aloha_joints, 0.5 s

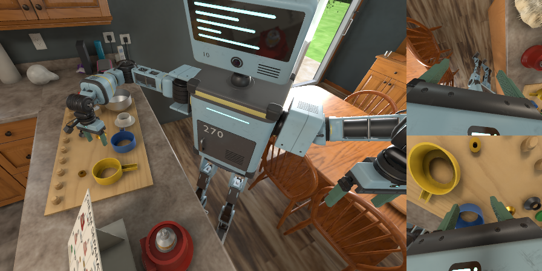R joints 102 95 -94 110 -90 89 3, 316 -536 133, 1 1 -100, 20 -98 -1, 71. L joints 17 116 23 115 128 -104 63, 271 403 388, 0 0 -100, 49 -87 0, 110. Torso joints 513. Base. Camera 652 164 797, -66 -30 -69, -47 88 6
[0.293, 2.024, 0.394, 2.015, 2.228, -1.815, 1.094, 1.00, 1.777, 1.660, -1.636, 1.914, -1.572, 1.553, 0.054, 0.64, 0.513, 0.000, 0.000, 0.000]

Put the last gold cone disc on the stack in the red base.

[0.281, 2.026, 0.392, 2.015, 2.225, -1.809, 1.092, 1.00, 1.808, 1.855, -1.761, 1.694, -1.611, 1.464, -0.101, 0.65, 0.515, 0.000, 0.000, 0.000]
